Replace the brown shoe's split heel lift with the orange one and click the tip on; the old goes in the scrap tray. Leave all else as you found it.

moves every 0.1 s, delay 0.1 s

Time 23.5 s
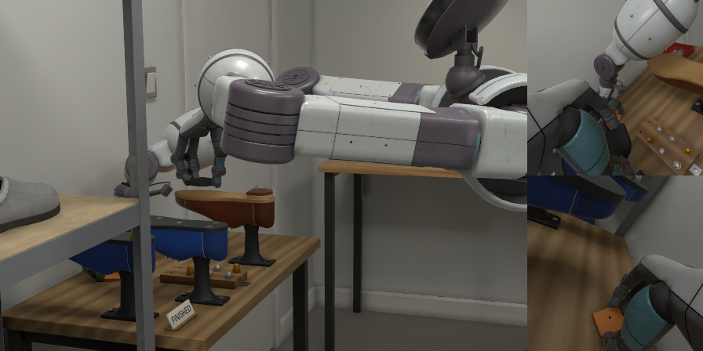C510 R407634721500600500428500430040t521527653i530586655m505588655e522537777 L464575694500600500577500436048t522477653i530409655m506408654e496531562

Rt501501500i500498499m500499500
R500502501t501507499i500495498m500497499
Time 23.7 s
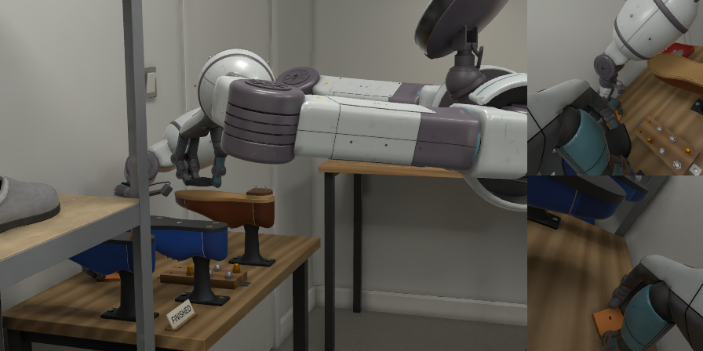C510 R407634721500600500429500430039t521527653i530584655m505589655e522537777 L464575694500600500577500436048t522477653i530409655m506408654e496531562

Rt502512498i500493498m500495499
Rt502514497i499491498m501495498
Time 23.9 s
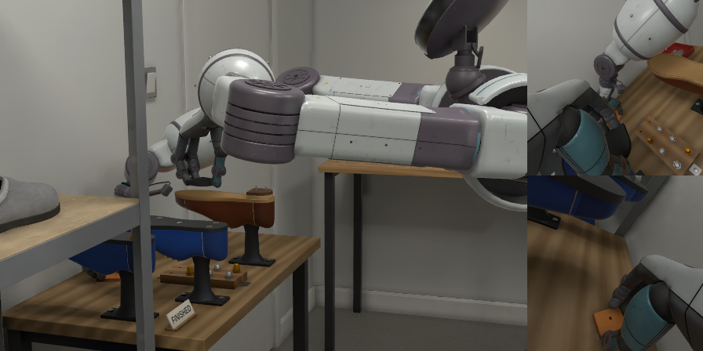C510 R407634721500600500429500430039t521527653i530583654m505589655e523537777 L464575694500600500577500436048t522477653i530409655m506408654e496531562

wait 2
R500501500
R500499500
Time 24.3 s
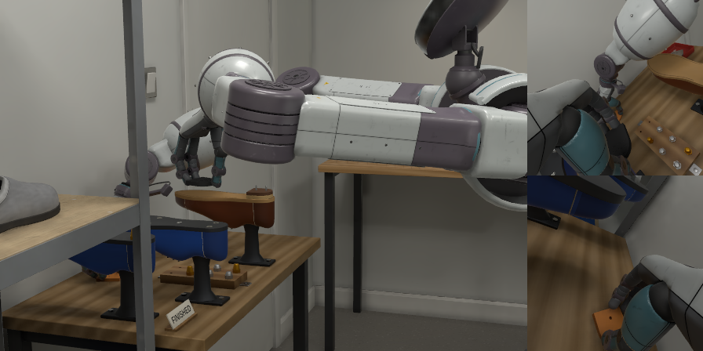C510 R407634722500600500429500430038t521528653i530583655m505590655e523537777 L464575694500600500577500436048t522477653i530409655m506408654e496531562

R500495500
R501488501500501500500
